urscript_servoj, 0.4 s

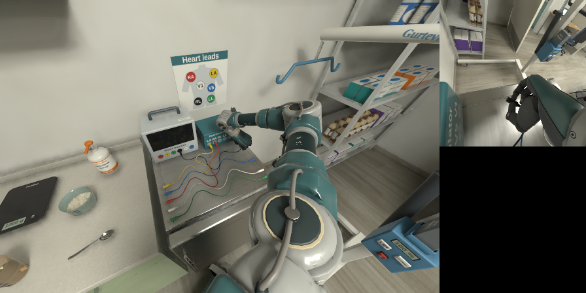R joints 76 82 -101 81 -110 91 -15, 358 -618 901, 17 -16 -97, -92 -39 -9, 0, tips 18 35 106, 19 55 108, 7 44 64, -9 41 58, -21 40 52. Torso joints 752. Base. Head -53 44. Camera 101 -72 1477, 43 -57 -70, -80 -60 0
servoj([1.3302, 1.4294, -1.7629, 1.4055, -1.9182, 1.5957, -0.2652])
rq_move(255)
set_thumb([0.018, 0.035, 0.106])
set_index([0.019, 0.055, 0.108])
set_middle([0.007, 0.044, 0.064])
set_ring([-0.009, 0.041, 0.058])
set_little([-0.021, 0.040, 0.052])
set_torso([0.752])
set_base([0.000, 0.000, 0.0000])
set_head([-0.9243, 0.7717])

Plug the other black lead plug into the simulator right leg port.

servoj([1.3350, 1.5261, -1.7377, 1.5954, -1.9820, 1.4815, -0.4150])
set_thumb([0.020, 0.054, 0.094])
set_index([0.023, 0.036, 0.094])
set_middle([0.007, 0.044, 0.063])
set_ring([-0.010, 0.041, 0.057])
set_little([-0.022, 0.042, 0.051])
set_base([0.000, 0.000, 0.0004])
